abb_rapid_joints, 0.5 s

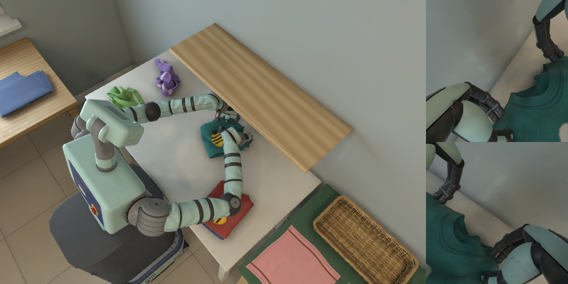R joints 70 38 -47 86 60 -94 97, 665 -128 30, 5 11 -99, 97 -24 2, 22, tips 12 22 105, 18 57 106, 3 57 105. L joints 78 15 -33 53 60 -74 39, 709 -1 30, -3 -11 -99, -93 37 -2, 22, tips 13 -22 104, 18 -56 105, 3 -57 106. Torso joints 153. Base. Camera 66 -590 1276, 34 39 -86, 76 -65 0
T_ROB_R: MoveAbsJ [70.0,38.3,-46.7,86.1,60.4,-93.9,96.9], vmax, fine, tool0;
T_ROB_R: g_MoveTo 22.1;
T_ROB_R: Set_thumb [12.2,22.3,104.7];
T_ROB_R: Set_index [17.7,56.9,105.6];
T_ROB_R: Set_middle [2.9,57.2,105.5];
T_ROB_L: MoveAbsJ [78.1,15.2,-32.6,53.0,60.5,-74.1,38.7], vmax, fine, tool0;
T_ROB_L: g_MoveTo 22.4;
T_ROB_L: Set_thumb [12.5,-21.7,104.2];
T_ROB_L: Set_index [17.7,-56.1,105.2];
T_ROB_L: Set_middle [2.9,-57.3,105.7];
Set_torso [153.2];
Set_base [0.0,0.0,0.0];

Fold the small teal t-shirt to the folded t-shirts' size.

T_ROB_R: MoveAbsJ [70.1,38.5,-47.7,85.2,60.6,-92.2,96.8], vmax, fine, tool0;
T_ROB_R: g_MoveTo 22.0;
T_ROB_R: Set_thumb [12.4,22.3,104.8];
T_ROB_R: Set_index [17.6,56.8,105.5];
T_ROB_R: Set_middle [2.2,57.5,106.2];
T_ROB_L: MoveAbsJ [78.4,14.5,-32.6,50.9,61.0,-74.0,37.8], vmax, fine, tool0;
T_ROB_L: g_MoveTo 22.2;
T_ROB_L: Set_thumb [12.0,-21.2,104.2];
T_ROB_L: Set_index [18.0,-56.7,105.4];
T_ROB_L: Set_middle [2.9,-57.2,105.7];
Set_base [0.0,0.1,0.0];
